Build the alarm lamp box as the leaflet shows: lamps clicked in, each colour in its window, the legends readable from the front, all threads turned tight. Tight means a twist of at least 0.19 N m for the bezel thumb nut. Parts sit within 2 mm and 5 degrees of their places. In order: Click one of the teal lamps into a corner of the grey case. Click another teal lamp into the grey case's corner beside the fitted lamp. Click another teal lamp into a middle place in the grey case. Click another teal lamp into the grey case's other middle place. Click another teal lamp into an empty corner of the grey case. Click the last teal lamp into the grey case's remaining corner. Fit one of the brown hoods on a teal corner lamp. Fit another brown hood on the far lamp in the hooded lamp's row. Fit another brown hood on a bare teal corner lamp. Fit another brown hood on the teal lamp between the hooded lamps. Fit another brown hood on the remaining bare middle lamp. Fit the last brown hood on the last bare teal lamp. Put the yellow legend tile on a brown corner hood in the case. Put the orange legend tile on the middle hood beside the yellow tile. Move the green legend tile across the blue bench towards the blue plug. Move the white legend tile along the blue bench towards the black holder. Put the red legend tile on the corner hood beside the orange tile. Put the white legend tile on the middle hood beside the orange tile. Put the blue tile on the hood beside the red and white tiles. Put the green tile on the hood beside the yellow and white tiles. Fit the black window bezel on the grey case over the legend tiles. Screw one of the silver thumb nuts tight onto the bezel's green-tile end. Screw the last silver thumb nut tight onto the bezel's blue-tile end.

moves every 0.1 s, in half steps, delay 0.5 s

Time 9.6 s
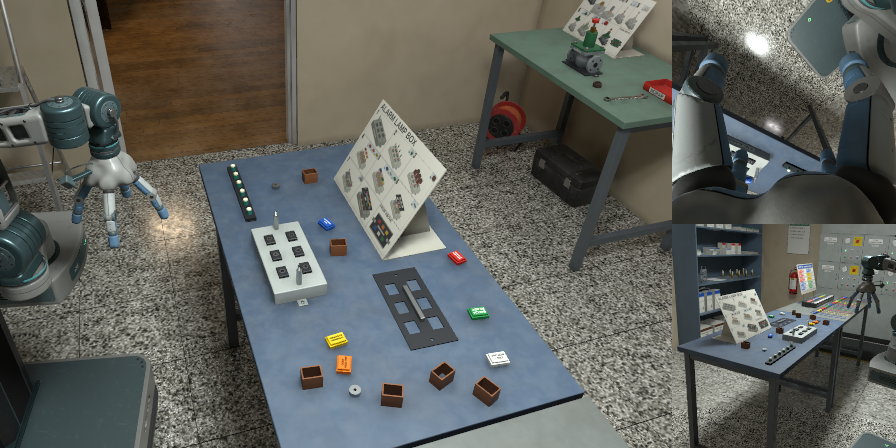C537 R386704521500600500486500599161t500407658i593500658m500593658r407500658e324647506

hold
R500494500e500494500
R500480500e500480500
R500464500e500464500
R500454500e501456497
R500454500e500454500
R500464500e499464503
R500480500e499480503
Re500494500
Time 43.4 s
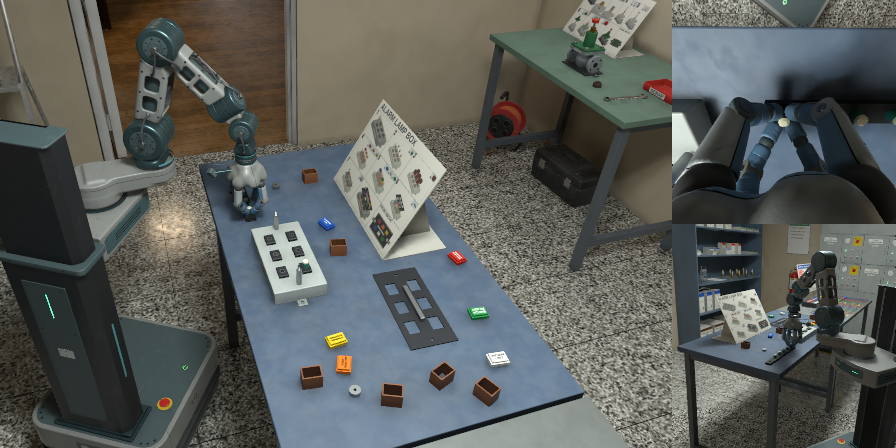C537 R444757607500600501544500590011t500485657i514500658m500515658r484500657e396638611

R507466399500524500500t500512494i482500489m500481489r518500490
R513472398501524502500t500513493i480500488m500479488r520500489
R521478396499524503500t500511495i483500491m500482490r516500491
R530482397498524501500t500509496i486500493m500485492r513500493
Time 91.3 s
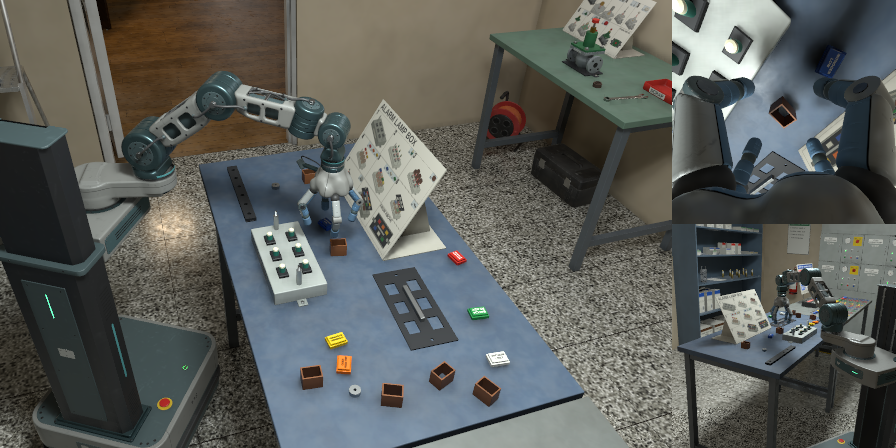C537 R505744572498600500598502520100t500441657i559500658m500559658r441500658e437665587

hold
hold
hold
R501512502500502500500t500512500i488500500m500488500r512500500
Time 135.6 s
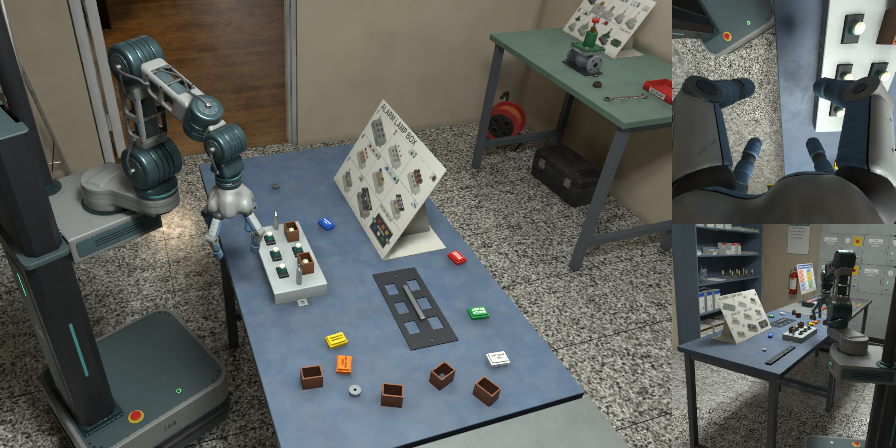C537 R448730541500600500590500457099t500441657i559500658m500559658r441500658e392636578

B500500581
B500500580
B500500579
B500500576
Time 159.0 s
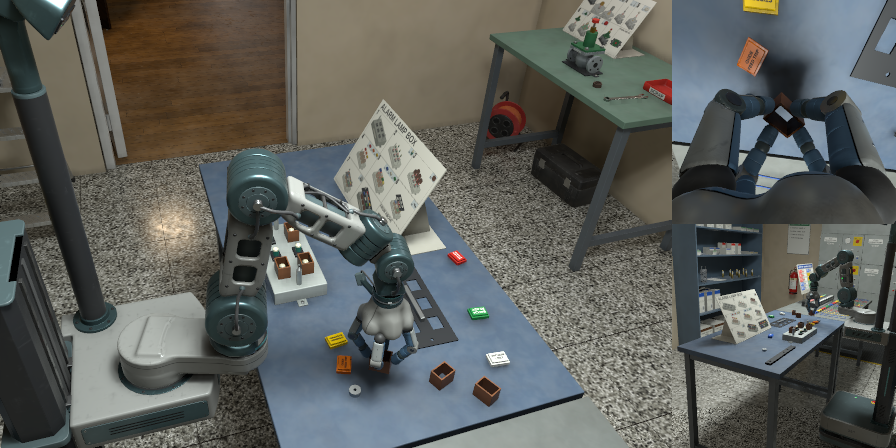C537 R529741466500600500595500469039t500472658i524500656m500530658r476500655e467636455

R451478597500524500500
R450484598500524500500
R451490600501526502500
R452494599501526502500
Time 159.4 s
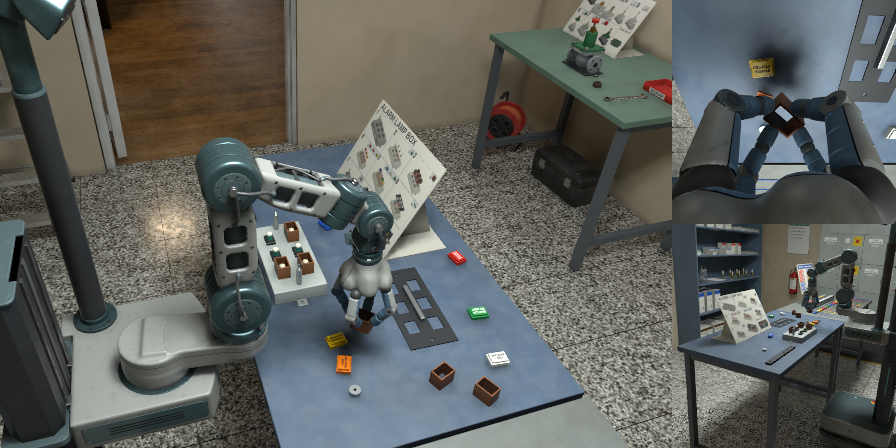C537 R519732485500600501588500452039t500472658i524500656m500530658r476500655e457636462

R451500597501526502500
R450504598500524500500e499500545
R450510598500524500500
R452514599502524499500
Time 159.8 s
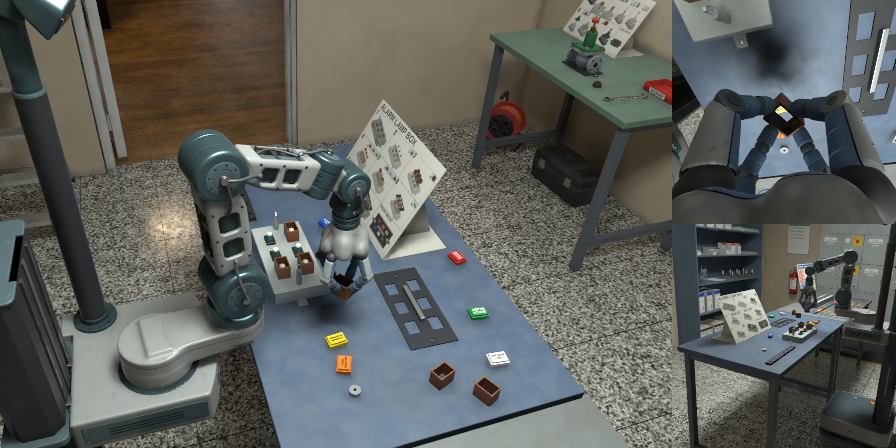C537 R508728505500600500577500437039t500472658i524500656m500530658r476500655e452636469

R451518597503526501500
R452522594501526502500
R461522579500526500500
R470518561502524499500t500508497i496499499r503499500
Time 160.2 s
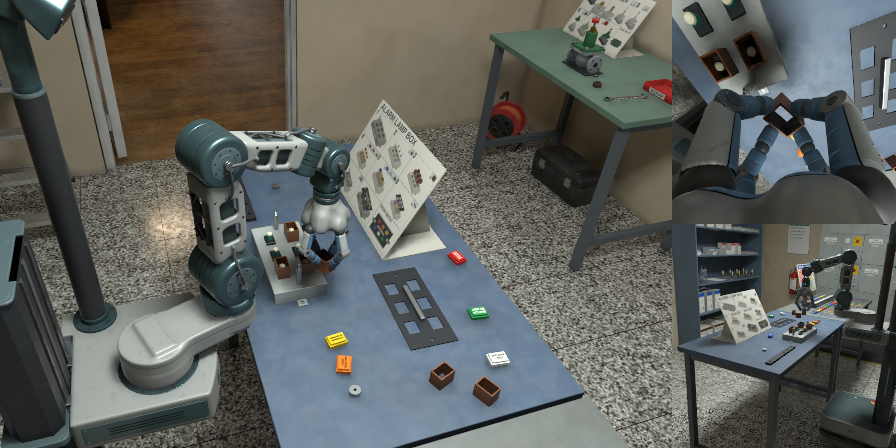C537 R498728526500600500564500423039t500472658i524500656m500530658r476500655e451636480

R480512541502524499500
R487508524502524499500
R494504512
hold
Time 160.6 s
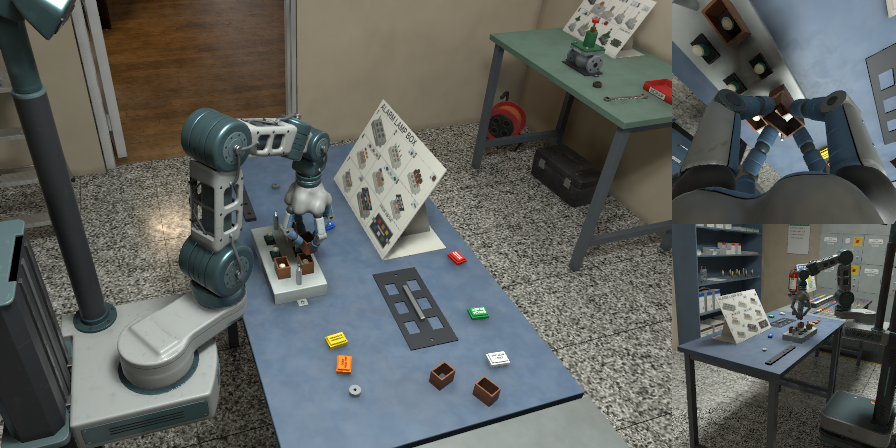C537 R487732546499600499549500413039t500472658i524500656m500530658r476500655e451637494

hold
R500500500501500502500
R500500500
R501506502500500500500
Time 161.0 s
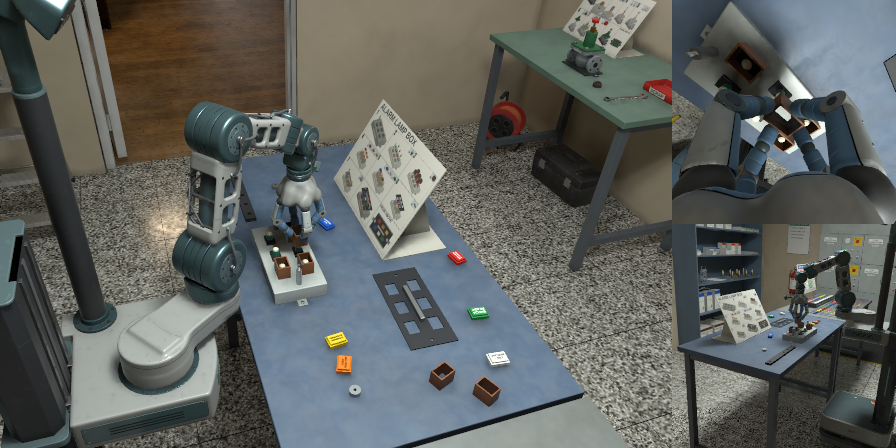C537 R483735554500600500533500406039t500472658i524500656m500530658r476500656e450638499

R498518510
R497526512
R499526507
R500526500
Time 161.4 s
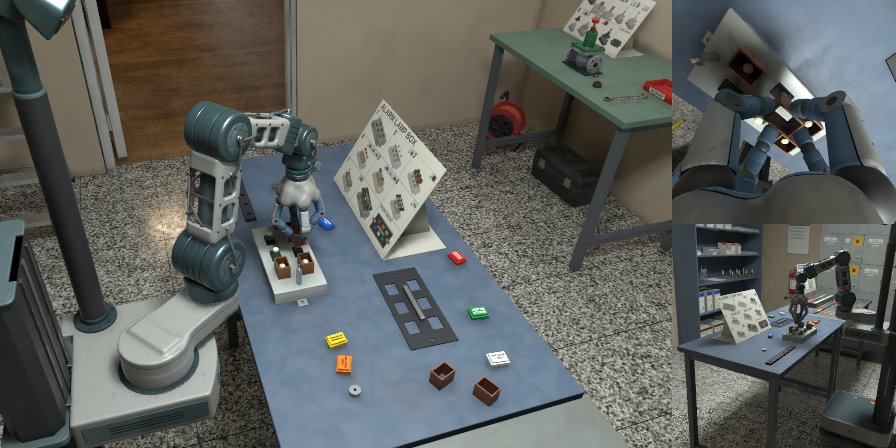C537 R483735554499600500532501405039t500472658i524500657m500530658r476500656e450638499

R500526500
R500524500
R500516500r504499498
R499510498
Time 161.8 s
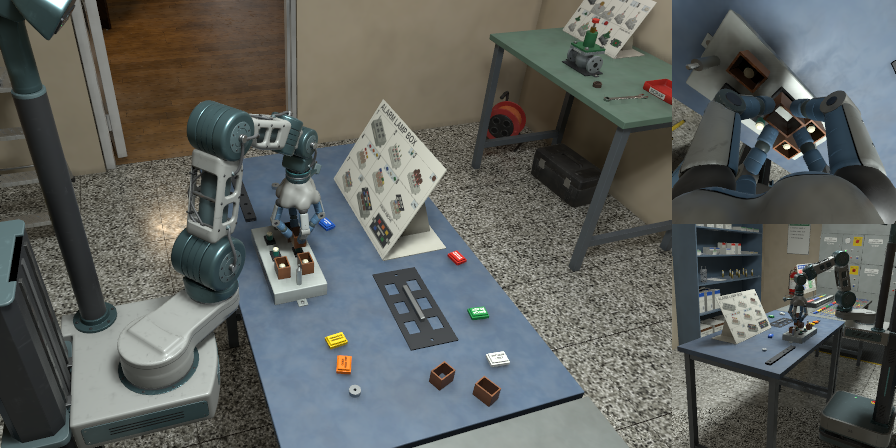C537 R483739556500600500532500405039t500472658i524500657m500530658r476500656e451638502

R500508500
R500508500
R500508500
hold
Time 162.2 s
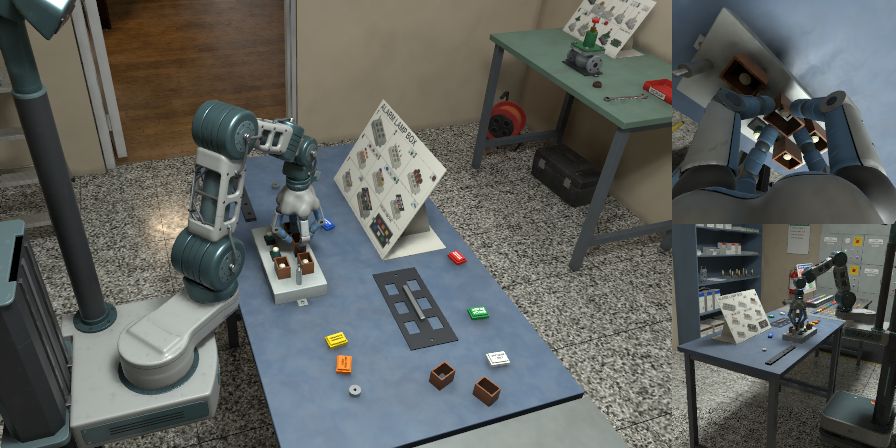C537 R483744556500600500532500405039t500472658i524500657m500530658r476500656e453639504

R500502500
hold
hold
R500500500t500504498i498500499m500494498r502500499
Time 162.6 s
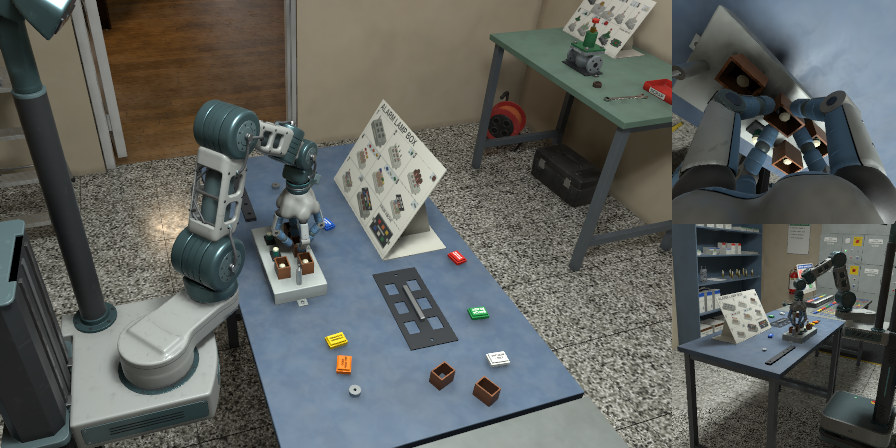C537 R483746556500600500532500405039t500472658i524500657m500530658r476500656e453640505

Rt500500501i500500499m500501500r500500501
Rt500498500i502500500m500502500r498500500
R500496500t500496500i504500500m500504500r496500500
R502478499t500491499i512500500m500509499r489500500
R507456492500498500500i511500501m500507500r489500501
R530450465500496500500t500495500i509500501m500503500
R554456438500494500500
R570470419500492500500
R573480416498492501500r499500500
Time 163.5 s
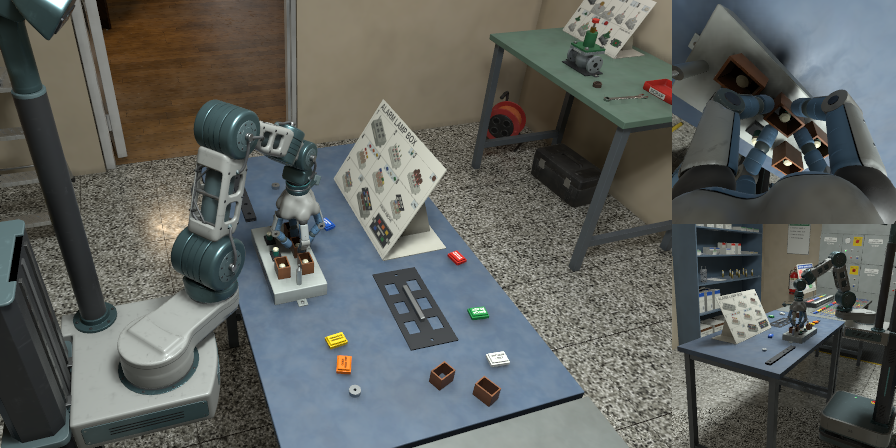C537 R483745556500600500532500405046t500469658i526500656m500533658r473500656e452639504

R573486413498492501500r499500500
R574490415500492500500
R573494413500492500500
R573498413498494501500
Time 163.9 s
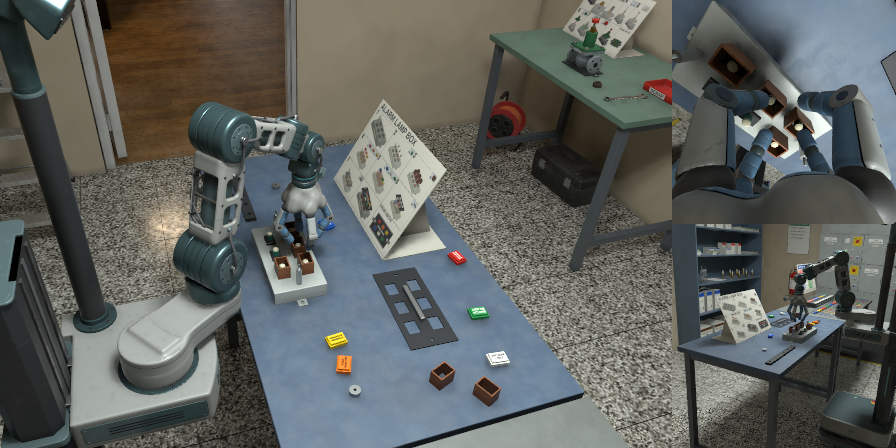C537 R491736547500600501536501407057t500462658i537500657m500538658r464500657e453637494

R574500415498494501500
R576502414499492498500
R575502412499492498500
R573504413500494500500
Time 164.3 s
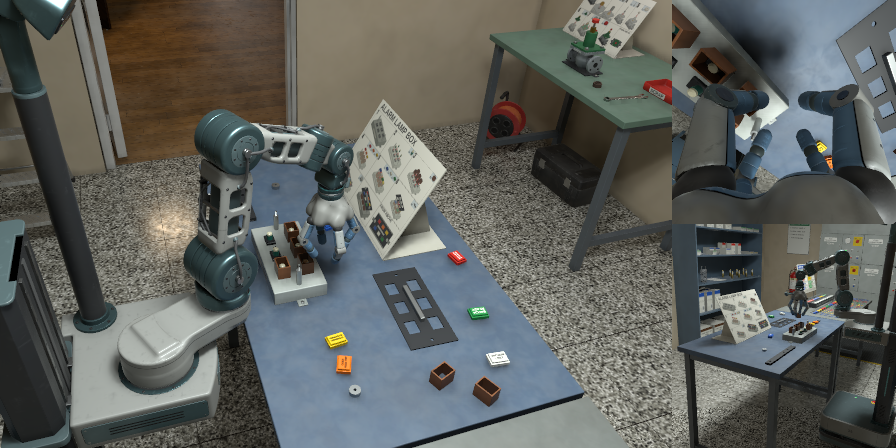C537 R506733529500600501541501409057t500462658i537500657m500538658r463500657e459637485

R574506415500494500500
R574510415499492498500
R573512413499492498500
R573514413499492498500
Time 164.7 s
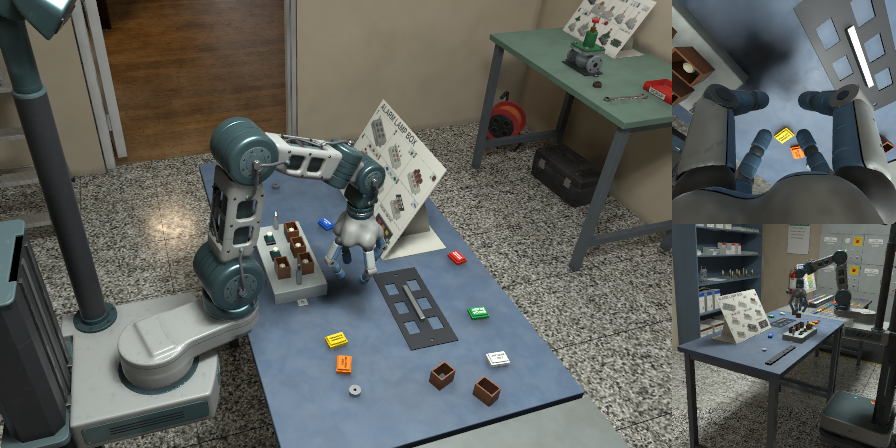C537 R523733511500600500546501411057t500462658i537500657m500538658r463500657e467637478

R574518415500494500500
R573522416500494500500
R571530417499492498500
R566536421501492497500
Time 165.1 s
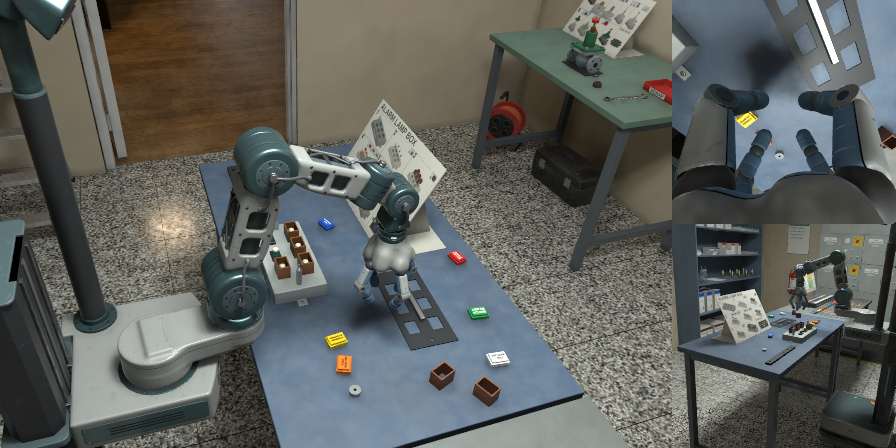C537 R538735493499600500551501414057t500462658i537500657m500538658r463500657e478639472

R553540439501494497500
R537540458499494498500
R521534479499492498500
R509524491499492498500
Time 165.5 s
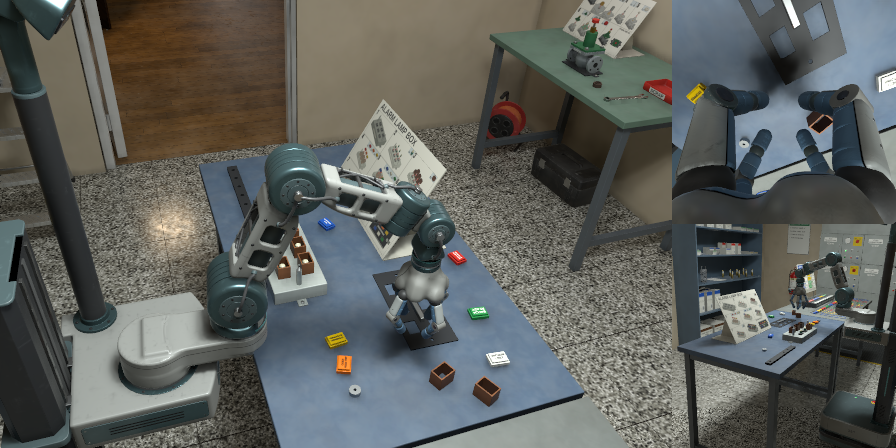C537 R554739475499600500556501417057t500462658i537500657m500538658r463500657e492644464

R502512499
R498504501
hold
hold
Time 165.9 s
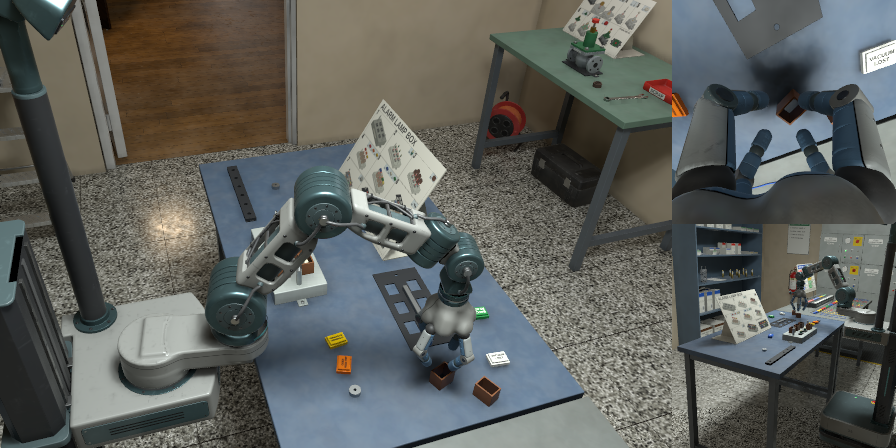C537 R564747464499600500560501420057t500462658i537500657m500538658r463500657e501650460

R503504496500498500500
R505508493502494499500
R505520493
R503530496
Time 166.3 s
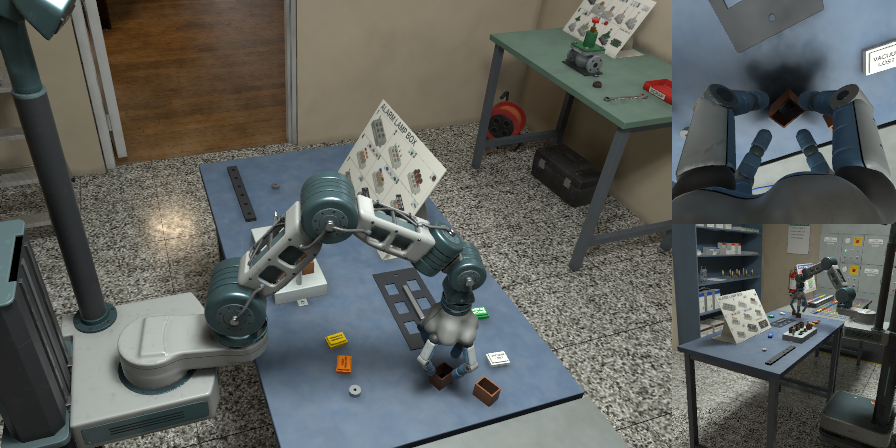C537 R565750463500600500562500422057t500462658i537500657m500538658r463500657e502650459

R500528500
R500516500
R500506500
hold
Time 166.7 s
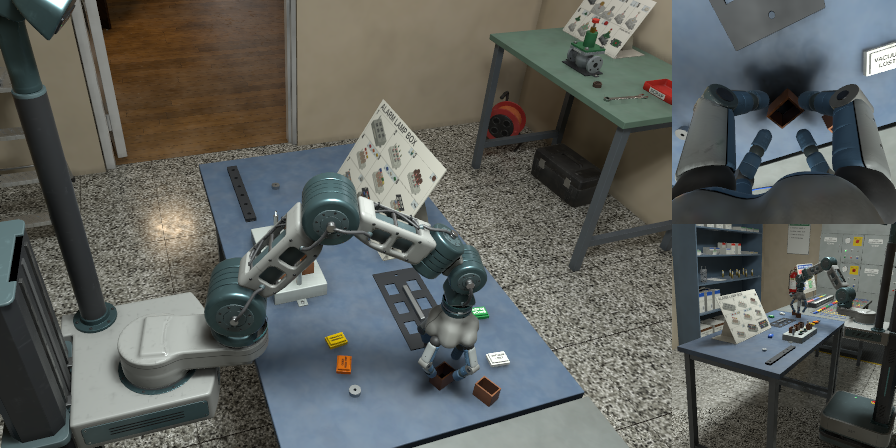C537 R566752462500600501564501423057t500462658i537500657m500538658r463500657e503651459

hold
hold
R500500500t500512500i488500500m500487500r511500500
R500502500
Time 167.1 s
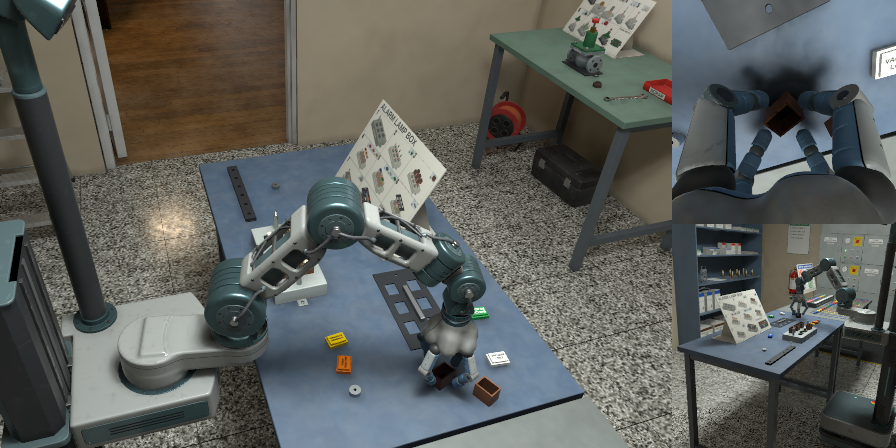C537 R566756462500600501564501423057t500462658i537500657m500538658r463500657e504653459

Rt500513500i488500500m500486499r512500500
Rt500506500i499500500m500493499r501500500
Rt500506499i500500499m500495499r499500499
Rt500502498i492500497m500496498r507500497
Rt500504497i488500495m500492496r512500496
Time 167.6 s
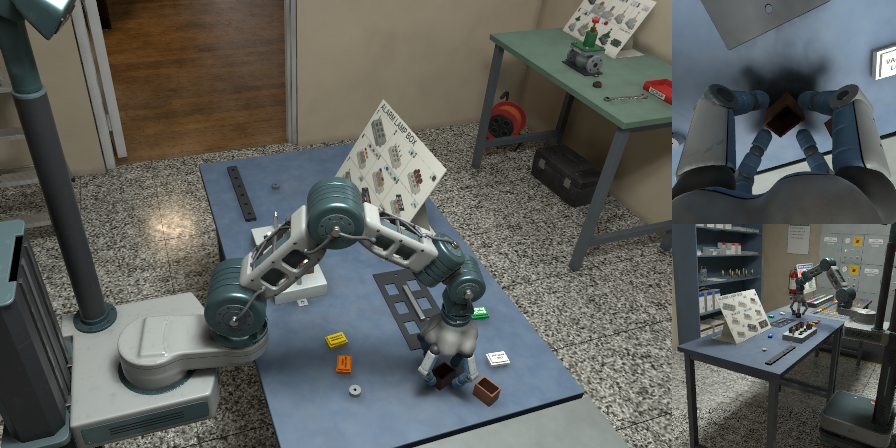C537 R566756462500600501564501423046t500468658i532500658m500532658r467500657e505653459

R500498500i488500496
R501488502r510500497
R501476506t500504499i490500497m500493497
R501456524500498500500
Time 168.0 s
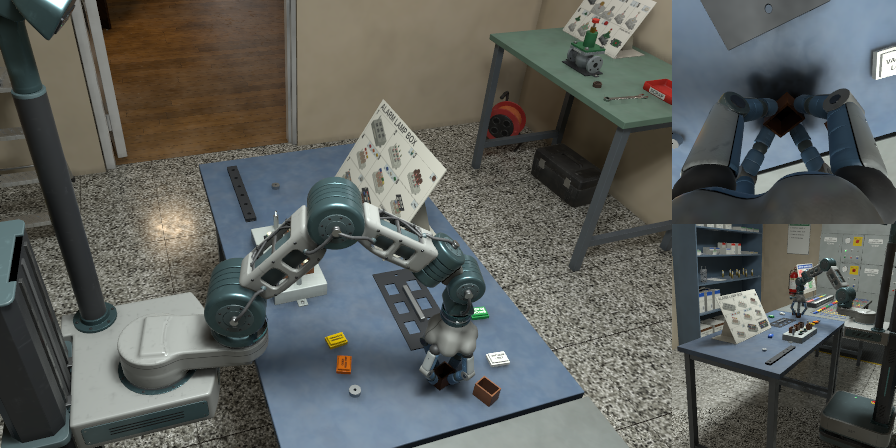C537 R566756462500600501564501423029t500476658i530500658m500524658r469500658e504653459

R495440545500494500500
R478438564498484501500
R461444575498476501500
R447452579500472500500
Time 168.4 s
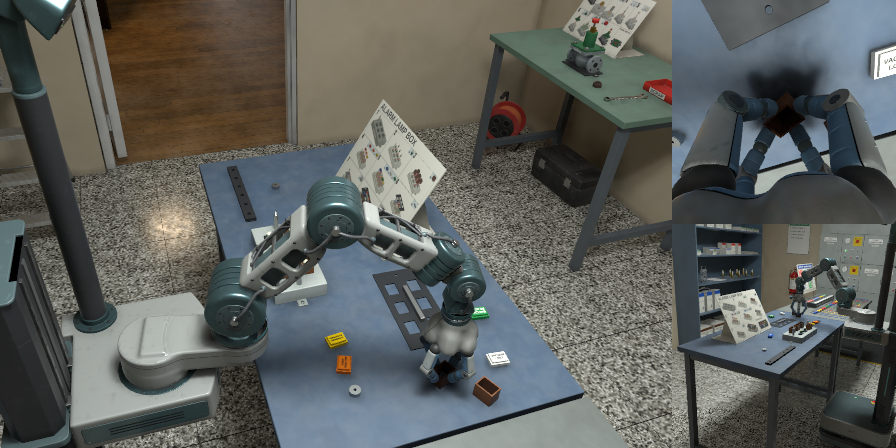C537 R566754463500600501564500423028t500476657i529500658m500523657r470500658e504652459

R440460582500470500500
R435468581501470502500e449476523
R432474580501472502500e451480519
R429480579501472502500
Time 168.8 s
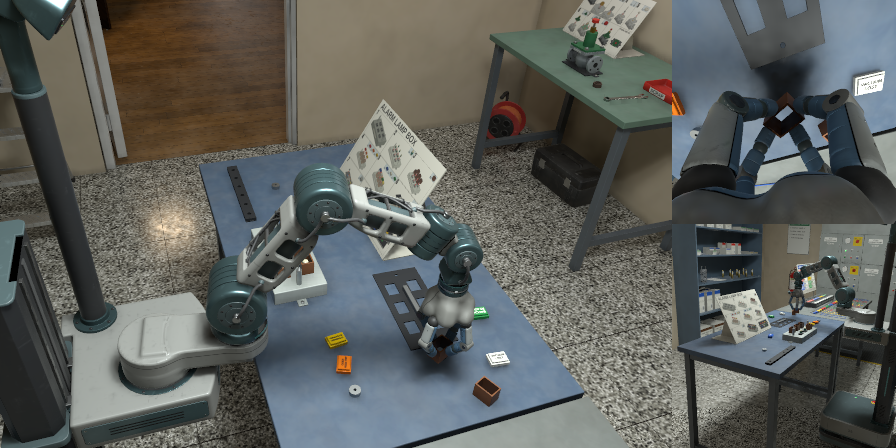C537 R562742475500600500572500430028t500476657i529500658m500523657r470500658e496647465

R427482580501470502500
R425484579498470501500
R425486574500472500500
R423490575501472502500
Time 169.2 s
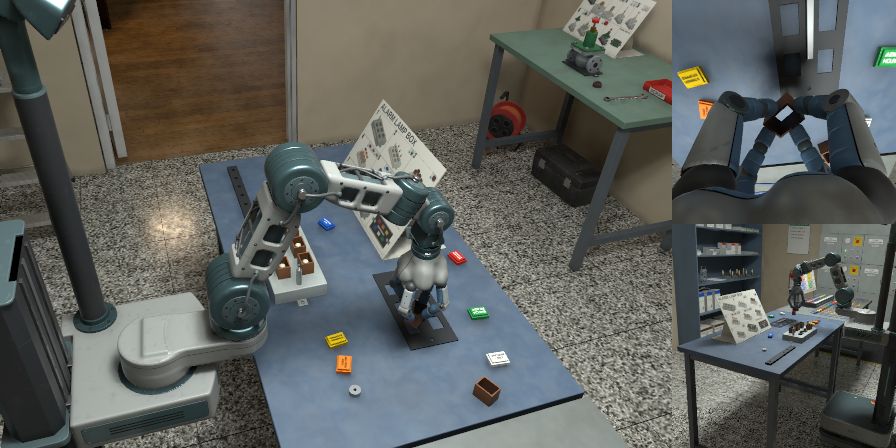C537 R548734491501600501585500447028t500476657i529500658m500523657r470500658e484641470

R422492573501470502500
R420494574500470500500
R418494573500472500500
R419496571501472502500
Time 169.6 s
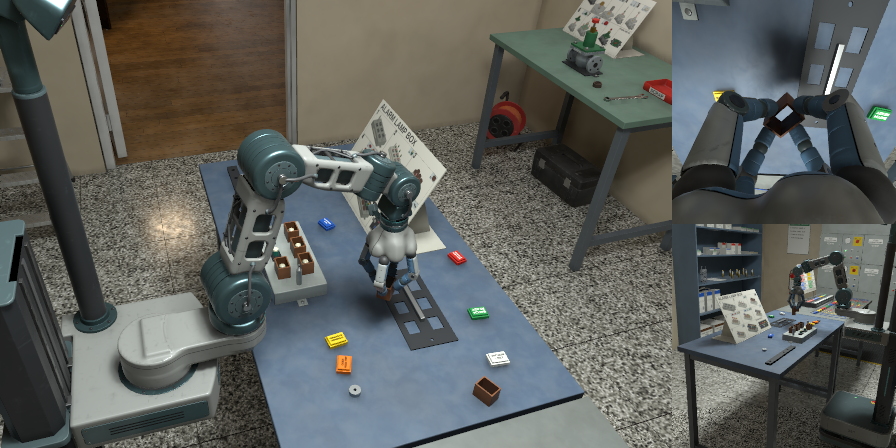C537 R532731508501600500594499467028t500476657i529500658m500523657r470500658e474638475

R419500571501470502500
R416504570498470501500
R415504568500470500500
R413506564501472502500
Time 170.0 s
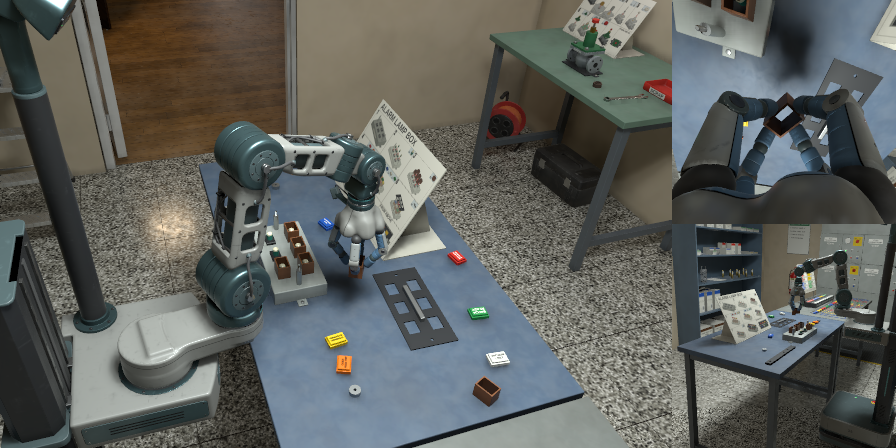C537 R515729523501600500599499488028t500476657i529500658m500523657r470500658e465637479

R412508561501472502500
R409514555500470500500
R410520548500472500500
R426522531501484502500
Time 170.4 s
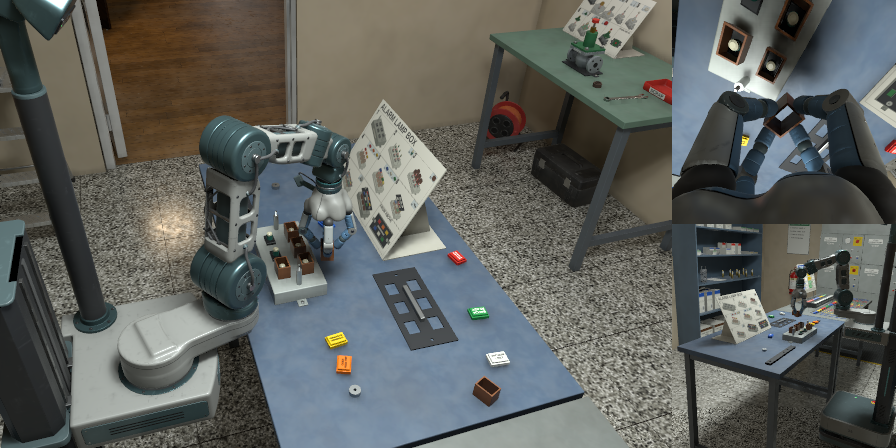C537 R497730538501600500600499510028t500476657i529500658m500523657r470500658e458637484

R443522515501494502500
R465518501
R479514494
hold
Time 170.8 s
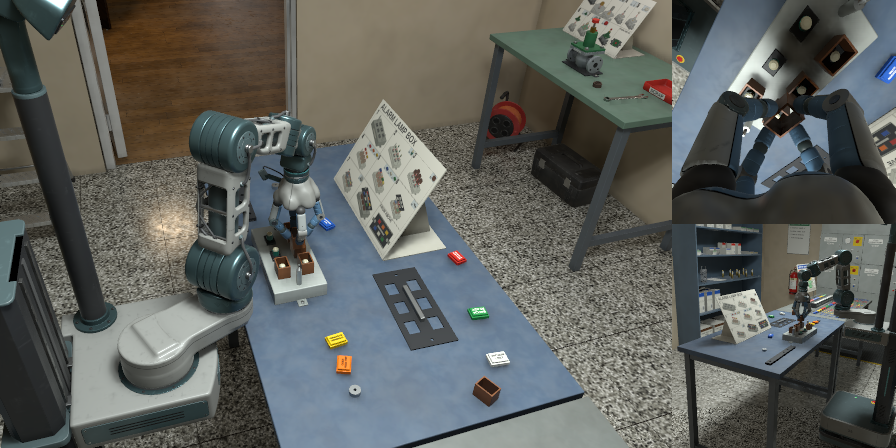C537 R478733550500600500595500530028t500476657i529500658m500523657r470500658e453637489

R497502499
hold
hold
hold
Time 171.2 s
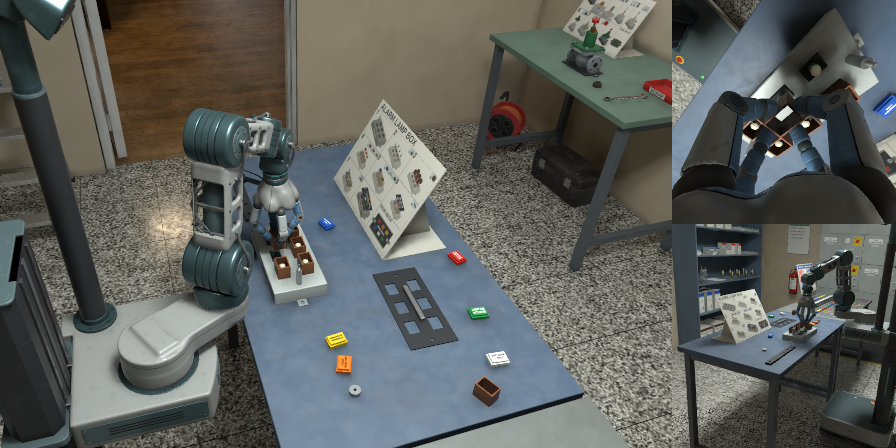C537 R469737551500600500594500533028t500476657i529500658m500523657r470500658e450637491

R500512500
R500526500
R500530500
R500526500500502500500
R500520500
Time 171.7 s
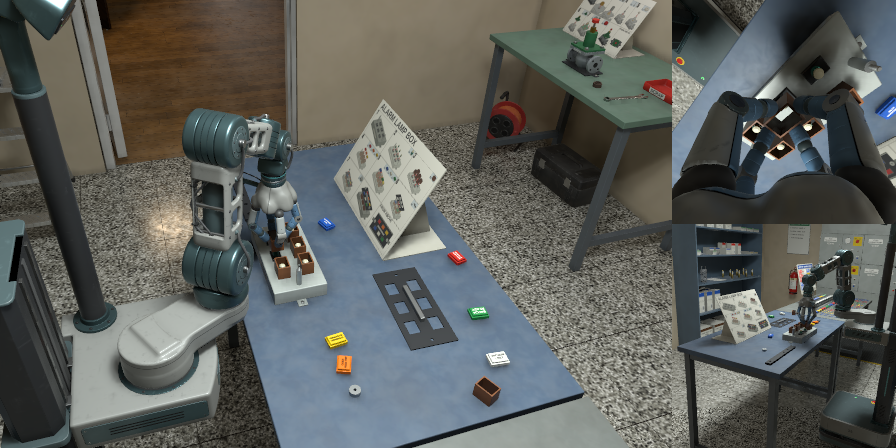C537 R469737551500600500595500533028t500476657i529500658m500523657r470500658e450637491

R500514500
R500510500
R500508500
R500508500
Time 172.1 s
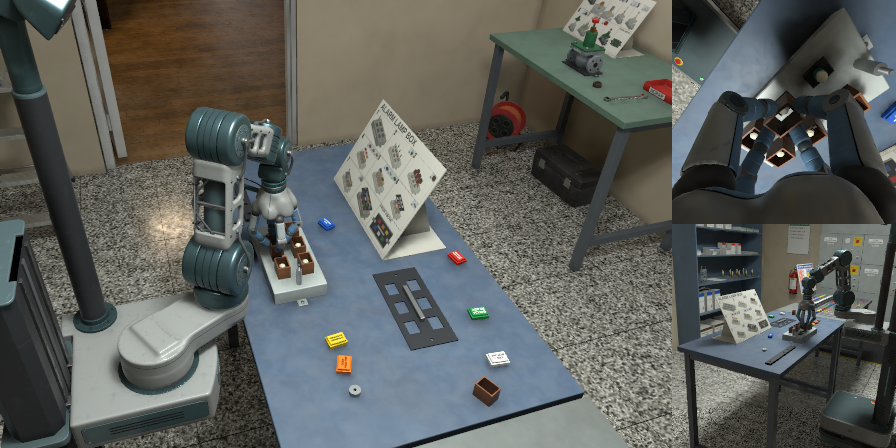C537 R469743551500600500595500532028t500476657i529500658m500523657r470500658e451637494

R500506500
hold
hold
Rt500503499i492500497m500494498r507500498
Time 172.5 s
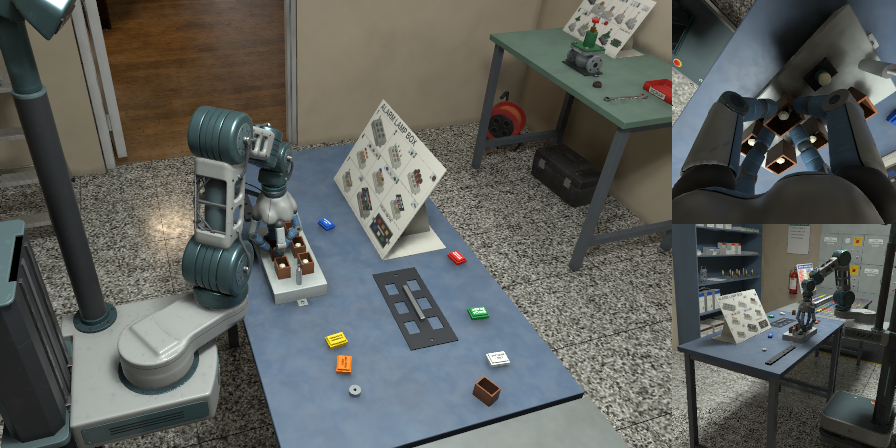C537 R469745551500600500595500532028t500476657i529500658m500523657r470500658e452637495

R500498500t500501499i497500499m500498499r502500499
Rt500499500i501500500m500501500r499500500
R500496500t500497500i503500500m500503500r497500500
R502480499t500495500i505500500m500505500r495500500
R511462495499498498500t500487500i511500499m500513500r489500499
R541456480499496498500t500489500i507500499m500511500r493500499
R575460466500496500500i504500499r498500499
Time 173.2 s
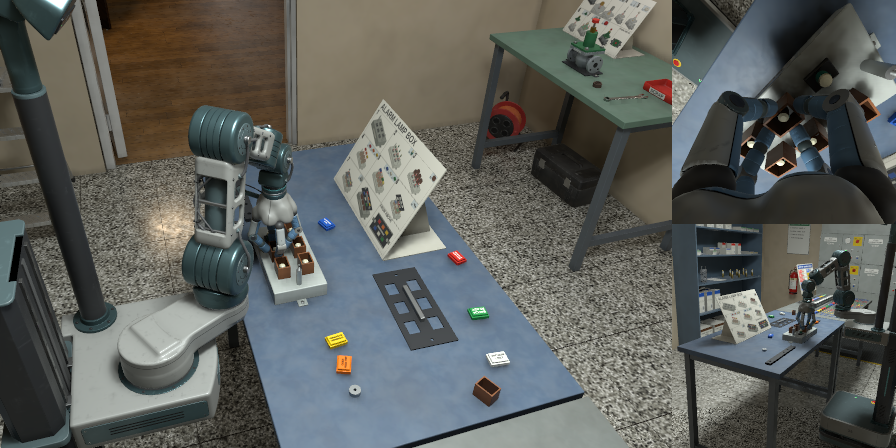C537 R469746551500600500595500532030t500476657i529500658m500524657r469500658e452638496

R594466456501496502500r501500500
R594468452500494500500i499500500
R593472448498494501500
R593474448498494501500
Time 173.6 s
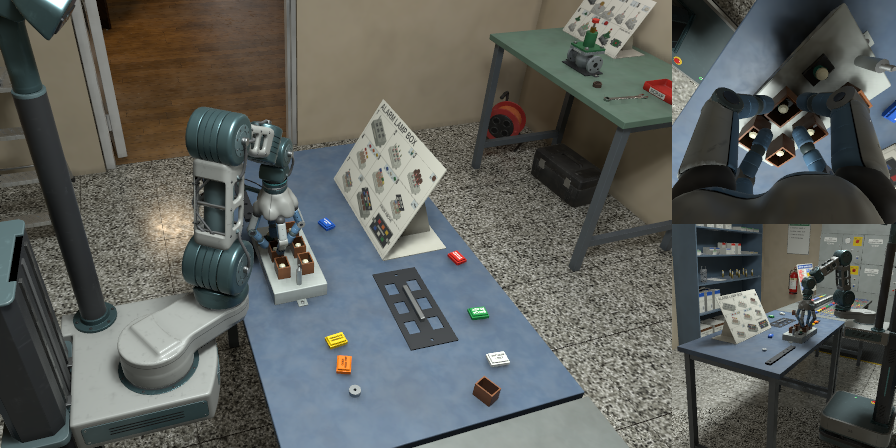C537 R472739550501600500594499533051t500465657i538500658m500534657r461500657e452637491

R594478446499494498500
R590480443499494498500
R589484441500494500500
R590488438500494500500
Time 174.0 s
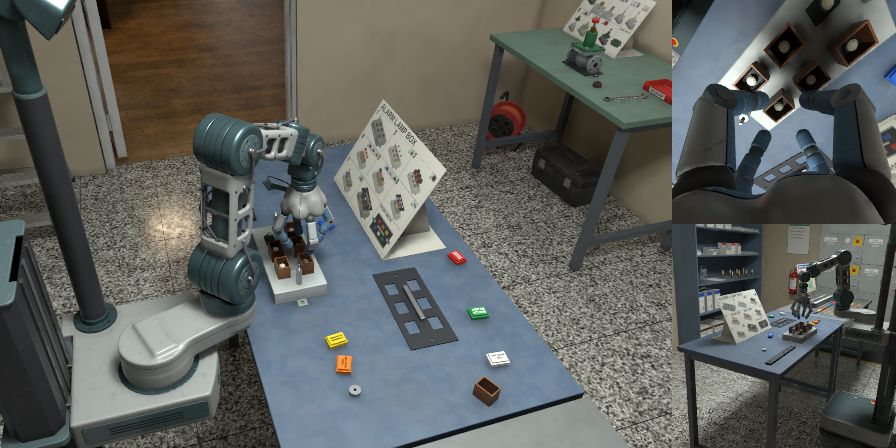C537 R492733540500600500593500537056t500462657i538500657m500537657r462500657e458637484

R589492437499494498500
R586494434499494498500
R586498434499494498500
R587502431500494500500
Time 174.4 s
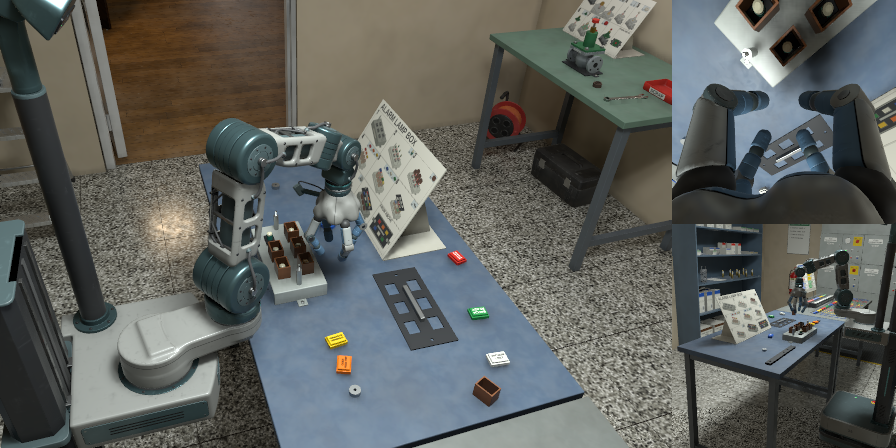C537 R511728528499600500591500541056t500462657i538500657m500537657r462500657e465637479

R583504429500494500500
R580508428499494498500
R578512427501494497500
R577516425501496497500
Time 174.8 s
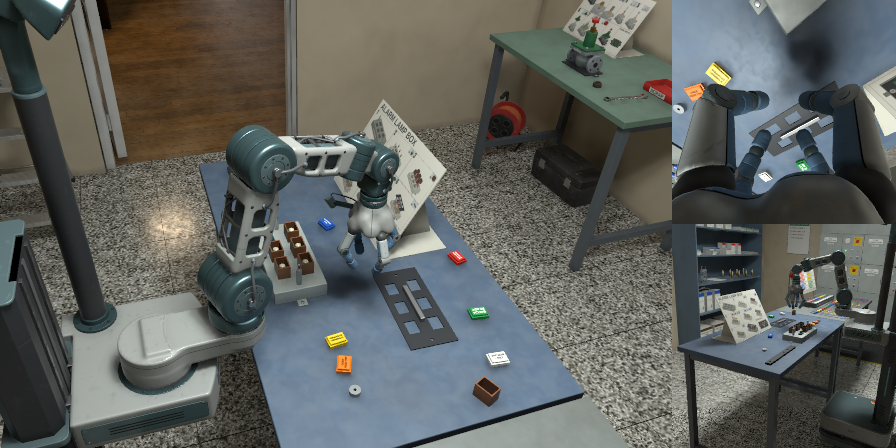C537 R530727515500600500589500546056t500462657i538500657m500537657r462500657e474639475

R576518423499496498500
R574522424499494498500
R572526423500494500500
R570530419500494500500
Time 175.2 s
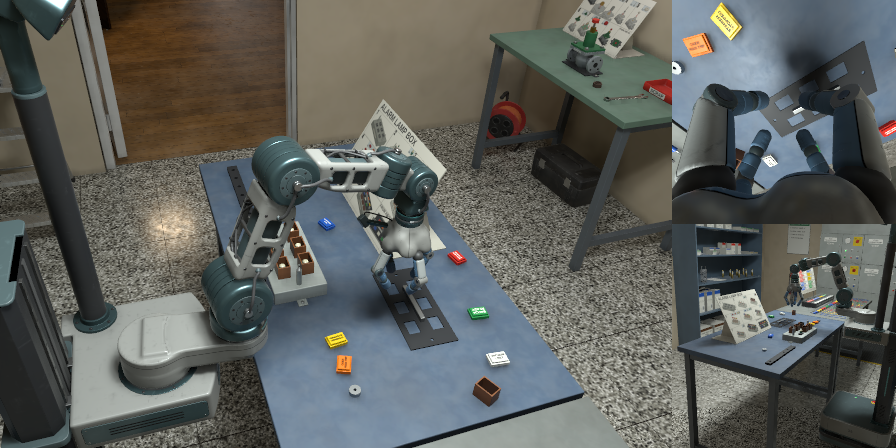C537 R548729500499600500587500550056t500462657i538500657m500537657r462500657e485642471

R567534419499494498500
R564536420501494497500
R562540421501494497500
R557542421499494498500
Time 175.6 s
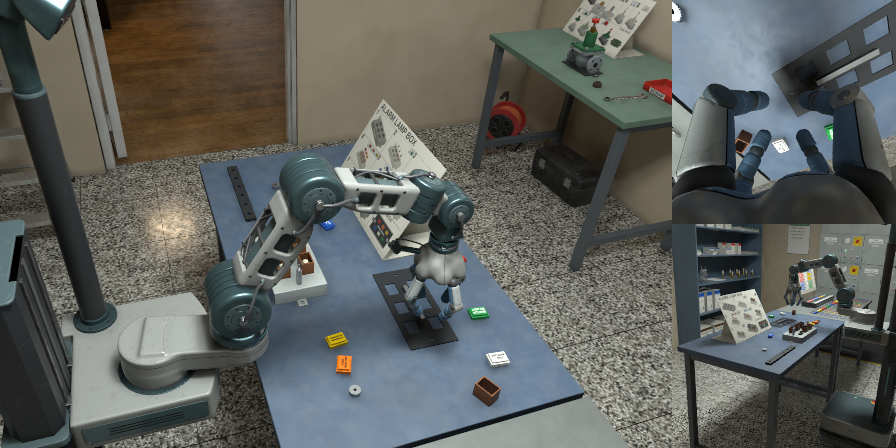C537 R564733484499600500584501554056t500462657i538500657m500537657r462500657e497648465

R547540433499494498500
R536534447499494498500
R525524464499494498500
R515516477499494498500
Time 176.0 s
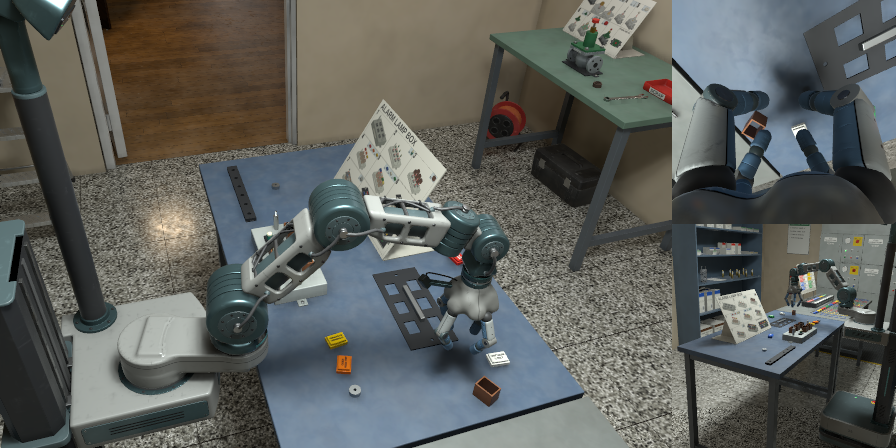C537 R578741466499600500582500557056t500462657i538500657m500537657r462500657e509657458

R506506490
hold
hold
hold
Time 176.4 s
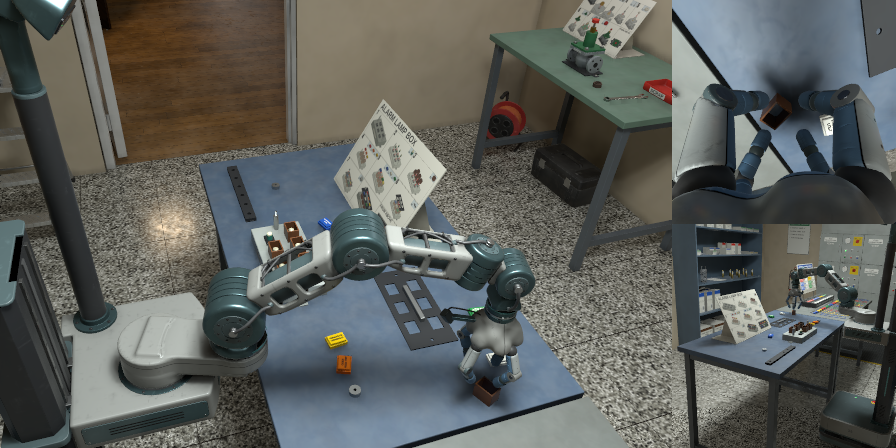C537 R586748454499600500579501561056t500462657i538500657m500537657r462500657e516666452

R506506499502494499500
R510514497502488499500
R509526496500490500500
R504532498
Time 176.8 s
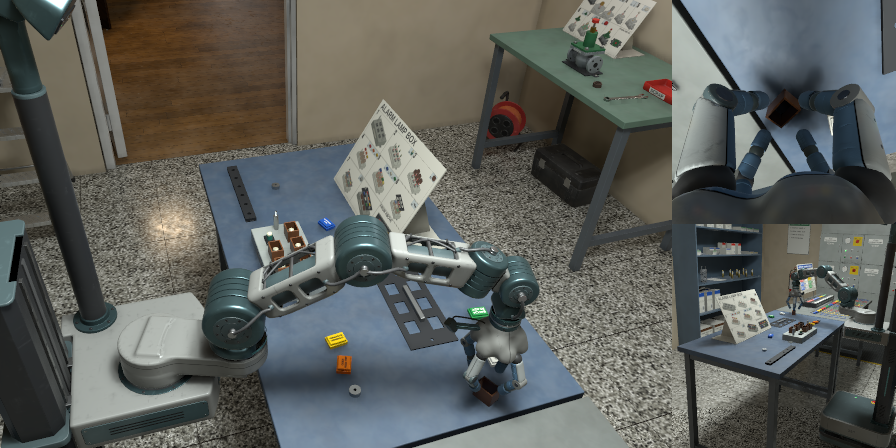C537 R587749453500600500578500562056t500462657i538500657m500537657r462500657e517667451

R500526500
R497516499
R500506500
hold
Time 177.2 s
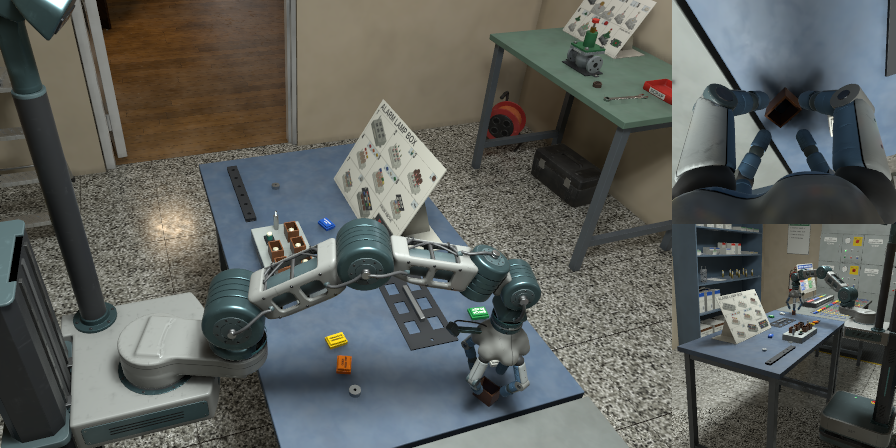C537 R588752453500600500574500567056t500462657i538500657m500537657r462500657e518669451

hold
hold
R500502500t500511500i489500500m500488500r511500500
hold
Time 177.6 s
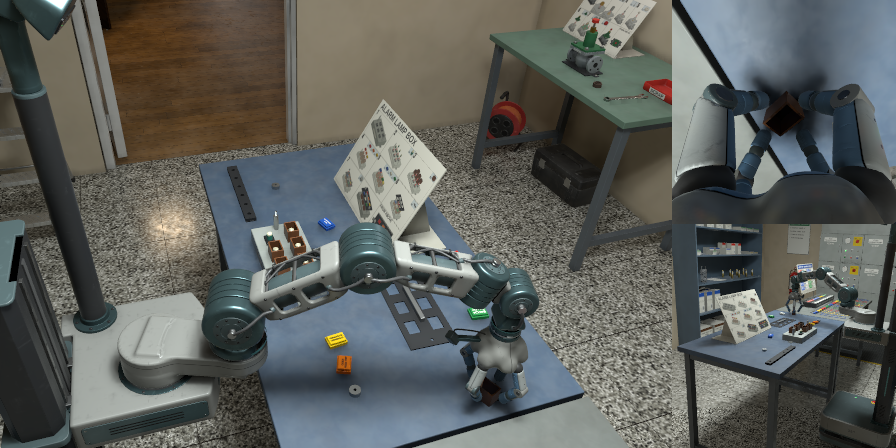C537 R588756453500600500574500567056t500462657i538500657m500537657r462500657e519671451

Rt500512500i488500500m500488500r512500500
Rt500505500i495500500m500499500r506500500
Rt500500499i496500498m500498498r504500498
Rt500501498i493500496m500496497r507500496
hold
R500496500
